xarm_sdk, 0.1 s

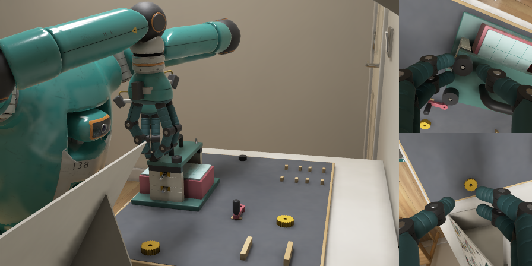R 433 -172 1010, 0 1 -100, 100 -9 0, 24, tips 0 -21 146, 12 20 146, -12 20 147. L 339 -15 948, 0 1 -100, -42 91 1, 24, tips 0 21 145, 12 -20 146, -12 -20 147. Base. Camera 898 -932 1285, -42 87 -27, 90 43 -2
right.set_servo_cartesian([432.9, -171.9, 1009.7, -180.0, -0.3, 84.7])
right.set_gripper_position(162)
right.move_thumb(0.0, -21.1, 145.5)
right.move_index(11.5, 19.7, 146.3)
right.move_middle(-11.5, 20.4, 146.9)
left.set_servo_cartesian([338.6, -14.9, 948.1, 179.6, 0.3, -154.9])
left.set_gripper_position(165)
left.move_thumb(0.0, 21.1, 145.5)
left.move_index(11.5, -20.5, 146.4)
left.move_middle(-11.5, -20.3, 146.6)
base.move(0.0, 0.0, 0.0)

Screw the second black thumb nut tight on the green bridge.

right.set_servo_cartesian([432.9, -171.9, 1009.8, -180.0, -0.3, 84.7])
right.set_gripper_position(166)
right.move_thumb(0.0, -21.4, 145.6)
right.move_index(11.5, 20.1, 146.4)
right.move_middle(-11.5, 20.5, 146.9)
left.set_servo_cartesian([338.6, -16.0, 948.4, 179.9, 0.7, -126.7])
left.set_gripper_position(164)
left.move_thumb(0.0, 20.4, 145.4)
left.move_index(11.5, -20.8, 146.5)
left.move_middle(-11.5, -20.2, 146.5)
base.move(0.2, -0.1, 0.0)
